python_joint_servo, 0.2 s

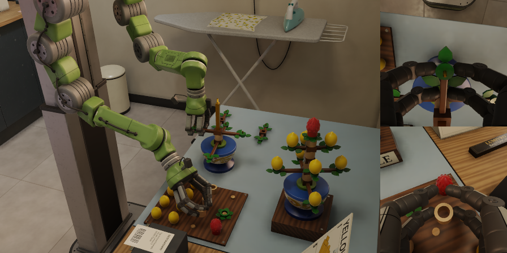R joints 4 -30 37 72 137 36 -57, 527 -302 68, 73 -34 -59, -42 -91 1, 8, tips 18 -14 145, 18 10 143, -18 19 146, -18 -19 146. L joints -34 -21 57 65 134 127 83, 400 -7 126, 2 2 -100, -8 100 2, 18, tips 19 18 130, 18 -16 130, -18 -12 129, -18 12 129. Torso joints 835. Base. Camera 887 -1132 899, -36 77 -52, 92 39 -5
right.servo_j([0.070, -0.525, 0.638, 1.259, 2.384, 0.628, -0.989])
right.gripper.move(0.008)
right.move_thumb(0.018, -0.014, 0.145)
right.move_index(0.018, 0.010, 0.143)
right.move_middle(-0.018, 0.019, 0.146)
right.move_ring(-0.018, -0.019, 0.146)
left.servo_j([-0.587, -0.360, 1.003, 1.132, 2.334, 2.208, 1.455])
left.gripper.move(0.018)
left.move_thumb(0.019, 0.018, 0.130)
left.move_index(0.018, -0.016, 0.130)
left.move_middle(-0.018, -0.012, 0.129)
left.move_ring(-0.018, 0.012, 0.129)
torso.move(0.835)
base.move(0.000, 0.000, 0.000)

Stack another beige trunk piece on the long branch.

right.servo_j([0.052, -0.570, 0.684, 1.301, 2.414, 0.669, -1.048])
right.gripper.move(0.007)
right.move_index(0.018, 0.010, 0.144)
right.move_middle(-0.018, 0.010, 0.143)
right.move_ring(-0.018, -0.010, 0.143)
left.gripper.move(0.022)
left.move_thumb(0.019, 0.021, 0.129)
left.move_index(0.018, -0.018, 0.129)
left.move_middle(-0.018, -0.015, 0.129)
left.move_ring(-0.018, 0.015, 0.129)
